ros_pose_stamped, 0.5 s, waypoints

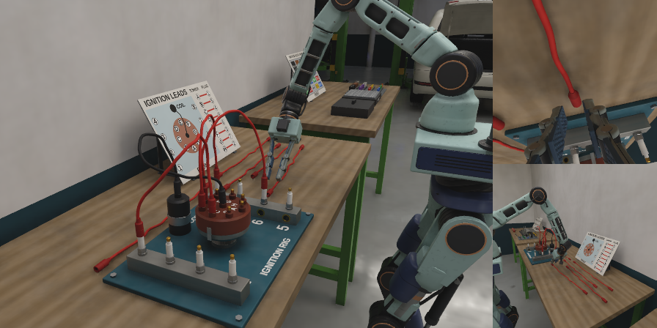R 480 103 876, -3 70 -71, -100 -6 -1, 24. Base. Camera 94 1140 1328, 39 -85 -36, -91 -42 0
pose: {position: {x: 0.4800, y: 0.1033, z: 0.8757}, orientation: {x: -0.672, y: 0.635, z: 0.275, w: 0.264}}
gripper: {position: 0.0240}
base: {forward: 0.0000, left: 0.0000, turn_left: 0.000}

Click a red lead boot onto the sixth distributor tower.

pose: {position: {x: 0.4772, y: 0.1362, z: 0.8437}, orientation: {x: -0.671, y: 0.638, z: 0.270, w: 0.264}}
base: {forward: 0.0000, left: 0.0002, turn_left: 0.000}
